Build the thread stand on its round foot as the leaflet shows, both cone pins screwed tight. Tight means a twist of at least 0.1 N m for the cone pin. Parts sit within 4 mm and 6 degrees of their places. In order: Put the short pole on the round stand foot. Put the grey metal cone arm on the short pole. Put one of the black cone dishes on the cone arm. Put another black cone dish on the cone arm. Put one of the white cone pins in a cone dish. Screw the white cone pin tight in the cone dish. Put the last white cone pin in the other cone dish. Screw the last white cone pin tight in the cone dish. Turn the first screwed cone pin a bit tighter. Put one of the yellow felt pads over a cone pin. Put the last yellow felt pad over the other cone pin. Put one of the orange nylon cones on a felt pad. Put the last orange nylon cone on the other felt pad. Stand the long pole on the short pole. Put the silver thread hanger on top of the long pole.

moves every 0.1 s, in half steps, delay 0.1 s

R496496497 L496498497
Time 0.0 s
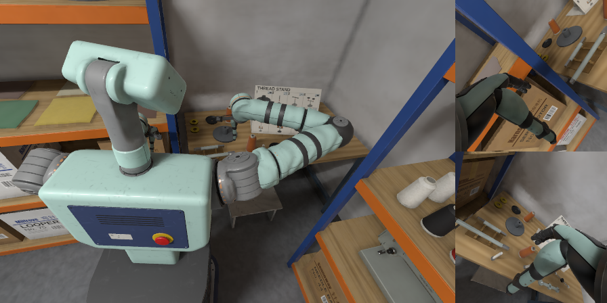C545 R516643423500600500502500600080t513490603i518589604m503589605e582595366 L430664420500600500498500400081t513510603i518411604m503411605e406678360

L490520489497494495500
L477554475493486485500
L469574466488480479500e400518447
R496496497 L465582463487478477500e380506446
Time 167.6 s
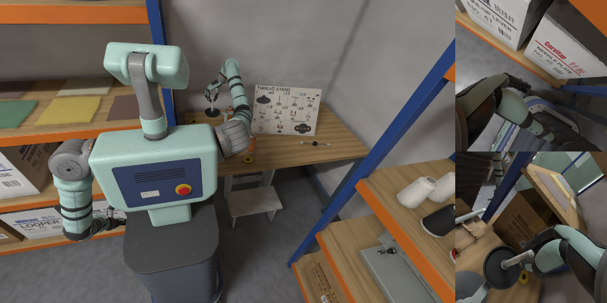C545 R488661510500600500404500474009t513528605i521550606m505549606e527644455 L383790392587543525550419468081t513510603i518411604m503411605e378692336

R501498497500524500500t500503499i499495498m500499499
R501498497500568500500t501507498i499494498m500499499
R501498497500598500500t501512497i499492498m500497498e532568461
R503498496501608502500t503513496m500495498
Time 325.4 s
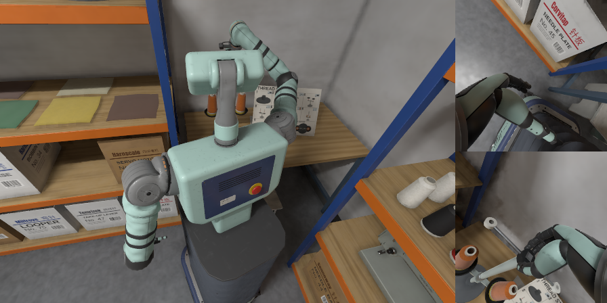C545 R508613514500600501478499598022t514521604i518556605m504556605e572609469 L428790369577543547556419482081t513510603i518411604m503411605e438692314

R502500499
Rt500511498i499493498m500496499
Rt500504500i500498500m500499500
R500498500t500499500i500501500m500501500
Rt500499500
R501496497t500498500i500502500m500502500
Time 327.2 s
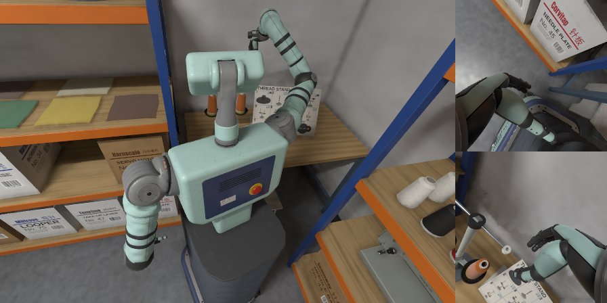C545 R540601517499600501478499598046t513510605i518569606m503569605e591604461 L428790369577543547556419482081t513510603i518411604m503411605e438692314

R605492507e548504466
R605492507e542502467
R603492507e538500467
R600492506e532498470
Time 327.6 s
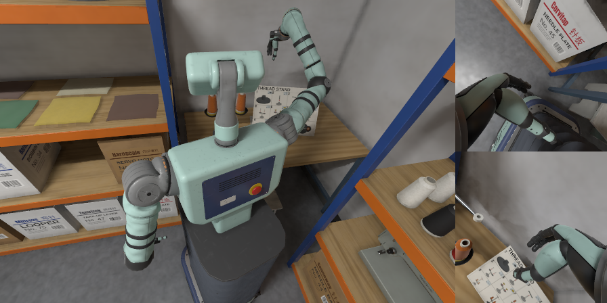C545 R563599519499600501478499598046t513510605i518569606m503569605e603605453 L428790369577543547556419482081t513510603i518411604m503411605e438692313

R588492503e524500476
R573494501
R561494503
R549492501
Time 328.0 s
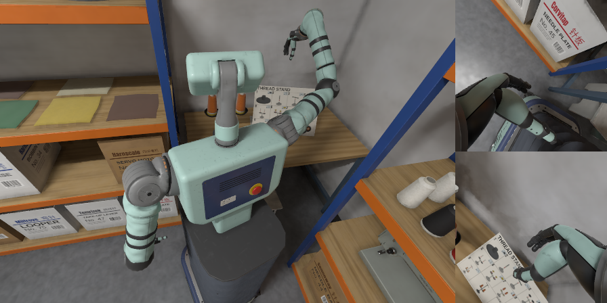C545 R583599520499600501478499598046t513510605i518569606m503569605e608604447 L428790369577543547556419482081t513510603i518411604m503411605e438693313

R529494500
hold
hold
hold
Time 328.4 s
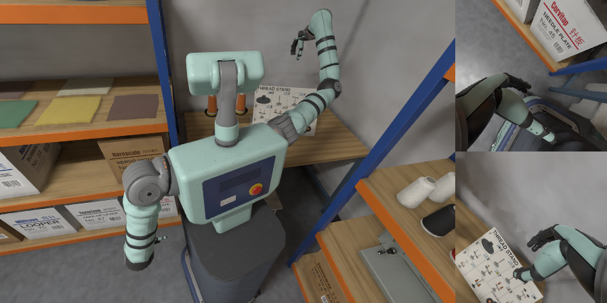C545 R590598521499600501478499598046t513510605i518569606m503569605e609604446 L428790369577543547556419482081t513510603i518411604m503411605e438692313

hold
R498496496
R496494495
hold
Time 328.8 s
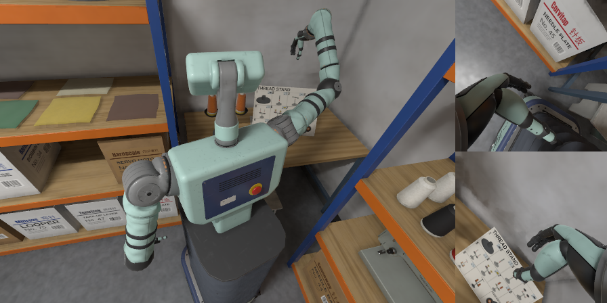C545 R590598521500600501478499598046t513510605i518569606m503569605e609604446 L428790369577543547556419482081t513510603i518411604m503411605e438692313

hold
hold
hold
hold
